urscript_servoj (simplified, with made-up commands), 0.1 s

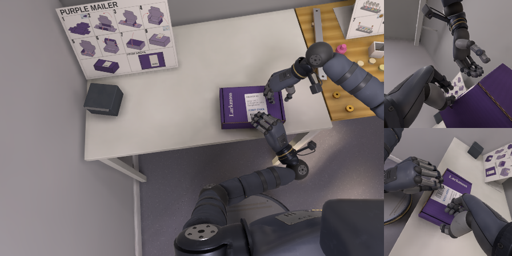R joints 55 29 -57 84 79 -82 -35, 520 -98 918, -16 -17 -97, 14 97 -19, 32, tips 15 24 124, 21 70 125, 4 72 126, -13 71 121, -28 73 109. L joints 22 -2 -82 77 -84 -108 86, 463 -13 920, 80 50 -34, -35 -8 -94, 13, tips 15 -25 124, 21 -52 126, 4 -52 125, -13 -52 122, -28 -54 109. Torso joints 750. Base. Camera 137 198 1772, 35 4 -94, -11 -99 -8
right: servoj([0.9514, 0.5038, -0.9934, 1.4739, 1.3772, -1.4383, -0.6053])
right: rq_move(170)
right: set_thumb([0.015, 0.024, 0.124])
right: set_index([0.021, 0.070, 0.125])
right: set_middle([0.004, 0.072, 0.126])
right: set_ring([-0.013, 0.071, 0.121])
right: set_little([-0.028, 0.073, 0.109])
left: servoj([0.3853, -0.0379, -1.4285, 1.3440, -1.4659, -1.8786, 1.4936])
left: rq_move(222)
left: set_thumb([0.015, -0.025, 0.124])
left: set_index([0.021, -0.052, 0.126])
left: set_middle([0.004, -0.052, 0.125])
left: set_ring([-0.013, -0.052, 0.122])
left: set_little([-0.028, -0.054, 0.109])
set_torso([0.750])
set_base([0.000, 0.000, 0.0000])

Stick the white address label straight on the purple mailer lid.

right: servoj([0.9339, 0.5222, -1.0009, 1.4774, 1.3797, -1.4213, -0.6208])
right: rq_move(171)
right: set_index([0.021, 0.071, 0.126])
right: set_middle([0.004, 0.071, 0.126])
left: servoj([0.3815, -0.0408, -1.4292, 1.3317, -1.4655, -1.8789, 1.5038])
left: rq_move(253)
left: set_thumb([0.016, -0.036, 0.122])
left: set_index([0.021, -0.047, 0.124])
left: set_middle([0.004, -0.051, 0.124])
left: set_little([-0.028, -0.053, 0.109])
set_base([0.000, 0.000, 0.0001])
